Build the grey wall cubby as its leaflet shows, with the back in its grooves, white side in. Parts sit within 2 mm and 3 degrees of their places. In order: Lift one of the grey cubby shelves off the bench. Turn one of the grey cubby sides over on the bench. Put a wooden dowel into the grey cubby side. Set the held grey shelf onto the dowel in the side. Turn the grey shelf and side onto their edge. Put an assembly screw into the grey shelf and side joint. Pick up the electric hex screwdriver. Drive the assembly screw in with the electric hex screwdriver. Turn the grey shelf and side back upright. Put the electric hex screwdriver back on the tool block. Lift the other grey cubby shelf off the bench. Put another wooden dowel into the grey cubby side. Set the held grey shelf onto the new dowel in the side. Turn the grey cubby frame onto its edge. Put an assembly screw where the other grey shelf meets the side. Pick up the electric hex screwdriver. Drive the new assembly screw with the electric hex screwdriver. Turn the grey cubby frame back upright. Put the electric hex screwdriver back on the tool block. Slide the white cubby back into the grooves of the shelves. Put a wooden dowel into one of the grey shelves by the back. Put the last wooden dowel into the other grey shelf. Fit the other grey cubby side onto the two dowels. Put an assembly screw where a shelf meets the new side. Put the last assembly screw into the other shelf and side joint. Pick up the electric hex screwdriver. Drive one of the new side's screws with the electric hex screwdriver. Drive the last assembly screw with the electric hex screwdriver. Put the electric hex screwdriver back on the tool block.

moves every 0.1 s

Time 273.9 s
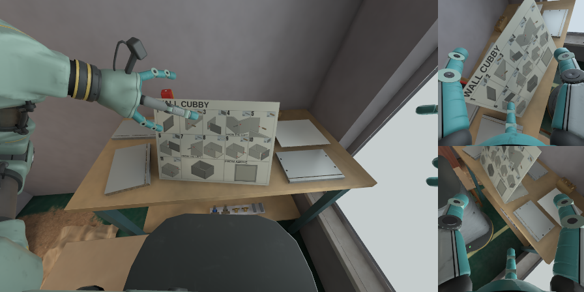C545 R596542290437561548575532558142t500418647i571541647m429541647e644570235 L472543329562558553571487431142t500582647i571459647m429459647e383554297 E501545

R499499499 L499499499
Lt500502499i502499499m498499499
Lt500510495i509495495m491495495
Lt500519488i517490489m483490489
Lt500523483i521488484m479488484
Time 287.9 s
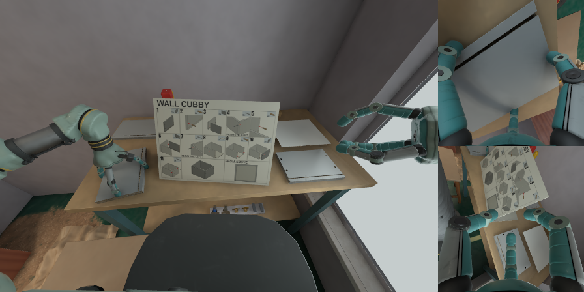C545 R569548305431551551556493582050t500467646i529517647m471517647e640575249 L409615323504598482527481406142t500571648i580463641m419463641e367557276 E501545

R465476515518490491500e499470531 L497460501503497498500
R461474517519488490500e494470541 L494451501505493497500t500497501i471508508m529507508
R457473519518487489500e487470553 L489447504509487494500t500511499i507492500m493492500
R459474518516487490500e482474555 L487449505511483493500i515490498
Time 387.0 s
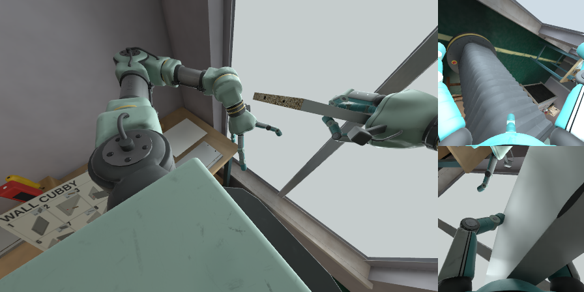C553 R566549312474549583534424555007t500481646i506506642m497507642e623517207 L530604325541586469591463520142t500604631i590448633m410447632e438548358 E551553

Ri462475454 L476528505522530497500
Rm536474453 L475528506521530498500
L474528507519530499500
Rm536474452 L473527507518531499500
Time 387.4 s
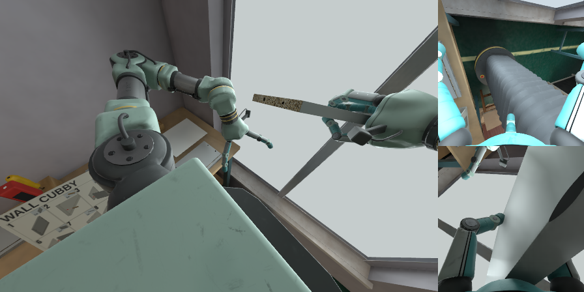C553 R566549312474549583534424555007t500481646i507506642m498507643e623517207 L523613327535591476590461482142t500604631i590448633m410447632e435549357 E551553

L472526507517531500500
Ri461476453 L472525507516532500500
L472524507514532501500
L471524507513532501500
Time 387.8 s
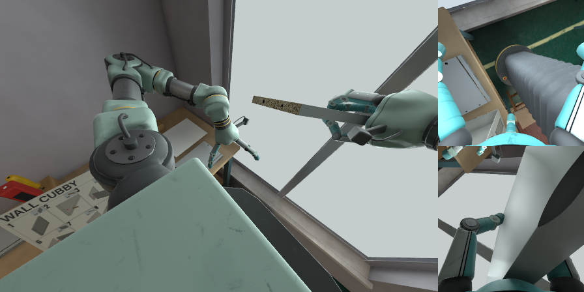C553 R566549312474549583534424555007t500481646i507506642m498507643e623517207 L515620330529594480580465452142t500604631i590448633m410447632e431550355 E551553

L471523508512532502500
L470522507511532502500
L470521507509533503500
L470520506508533503500
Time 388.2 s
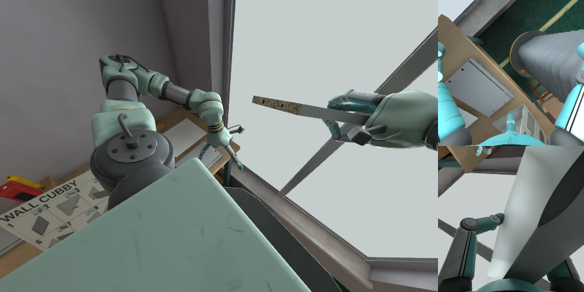C553 R566549312474549583534424555007t500481646i507506642m498507643e623517207 L505628333520597483557475422142t500604631i590448633m410447632e427551353 E551553

L470520506507534503500
L469519506506534503500
L469518506505534503500
L469517506504534504500
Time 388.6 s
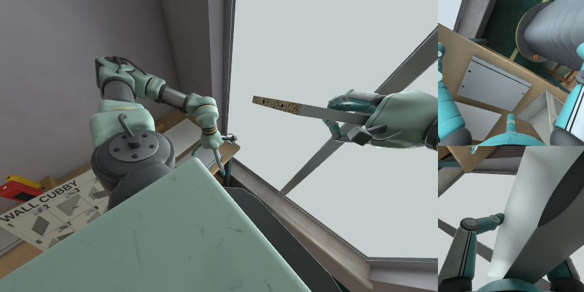C553 R566549312474549583534424555007t500481646i507506642m498507643e623517207 L496635335511598484526481405142t500604631i590448633m410447632e425551352 E551553

L469516505502534504500
L468516504501534504500
L469515504500533504500
L468514504499533504500
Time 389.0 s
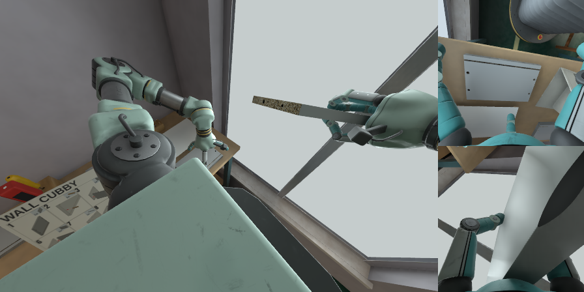C553 R566549312474549583534424555007t500481646i507506642m498507643e623517207 L486640337501598483493483402142t500604631i590448633m410447632e422551350 E551553

L468514504498533505500
L468513504497533505500
L468512504495533504500
L468512504494533504500
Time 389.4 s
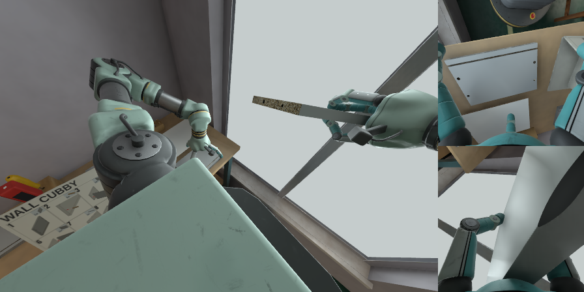C553 R566549312474549583534424555007t500481646i507506642m498507643e623517207 L476644338490598480461478411142t500604631i590448633m410447632e421551350 E551553

L468511504493532504500
L471509503493528504500
L477507503494522503500
L484504501496514502500
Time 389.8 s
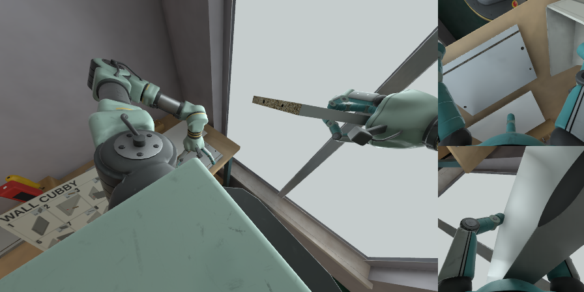C553 R566549312474549583534424555007t500481646i507506642m498507643e623517207 L468647340482596478440471425142t500604631i590448633m410447632e421551349 E551553

L492502500498508501500
L496500499
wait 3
L500498499
hold
L500502499
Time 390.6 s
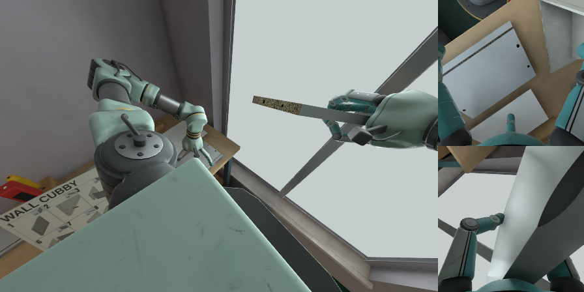C553 R566549312474549583534424555007t500481646i507506642m498507643e623517207 L466648340479595477435469430142t500604631i590448633m410447632e421552349 E551553

L500508499
L500517499
L499526499
L499530499
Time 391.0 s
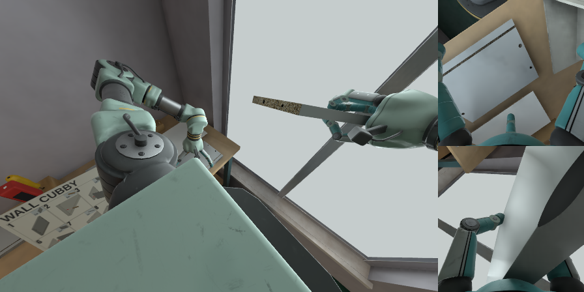C553 R566549312474549583534424555007t500481646i507506642m498507643e623517207 L466652340479595477435469430142t500604631i590448633m410447632e423553350 E551553

L500530499
L500525499
L500519499
L499513498
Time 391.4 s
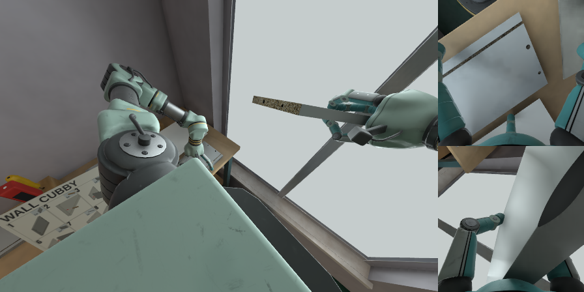C553 R566549312474549583534424555007t500481646i507506642m498507643e623517207 L466661340479595478435469430142t500604631i590448633m409448632e427557352 E551553

L499508499500500500500
Lm501500501
Lm502501501
hold
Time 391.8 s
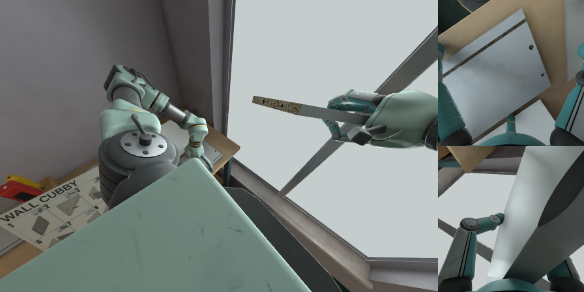C553 R566549312474549583534424555007t500481646i507506642m498507643e623517207 L466663341479595478435469430142t500604631i590448633m408447632e428558353 E551553

L500499498
hold
Li499501500m502500501
Lt500491507i492505506m509504506
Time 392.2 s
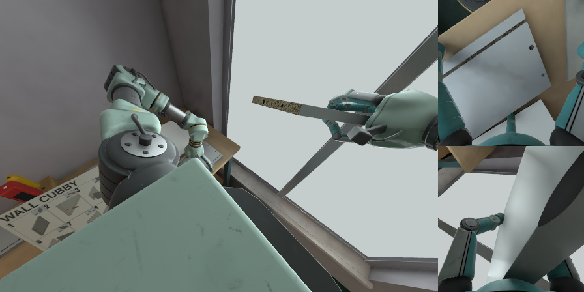C553 R566549312474549583534424555007t500481646i507506642m498507643e623517207 L466663340479595478435470430142t500604631i590448633m411449633e428558353 E551553

Lt500489509i489506508m511506508
Lt500489509i489506509m510506509
Lt500490507i489506508m502501501
Lt500489507i499500500m499499499
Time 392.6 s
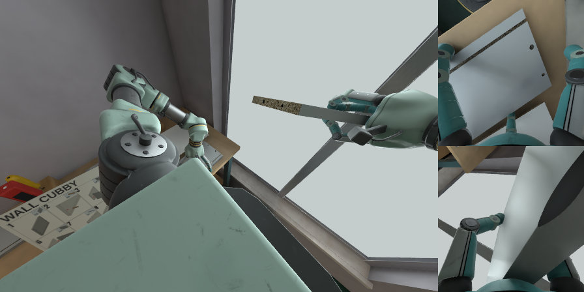C553 R566549312474549583534424555007t500481646i507506642m498507643e623517207 L466663341479595478435470430142t500592641i584452638m416452638e428558353 E551553

Lt500490506i500499499
Lt500491503
Lt500493502
Lt500494500
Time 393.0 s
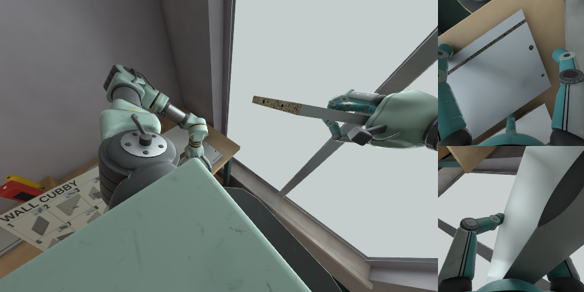C553 R566549312474549583534424555007t500481646i507506642m498507643e623517207 L466663340479595478435469430142t500578647i585451637m415451637e428558353 E551553

Lt500498500
hold
Lt500502500
Lt500501500
hold
Lt500504499i491505506m510505506
Lt500487503i470517512m530517512
Lt500466504i446531511m554531511
Lt500452502i431539504m569538504
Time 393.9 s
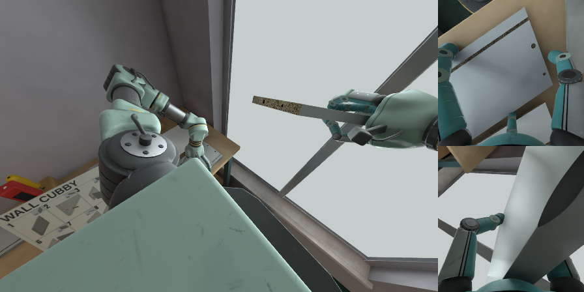C553 R566549312474549583534424555007t500481646i507506642m498507643e623517207 L466663341479595478435470430142t500574648i582456639m418456639e427558353 E551553

Lt500462498i431534501m569533501
Lt500479498i430526499m570526499
Lt500485498
Lt500489500
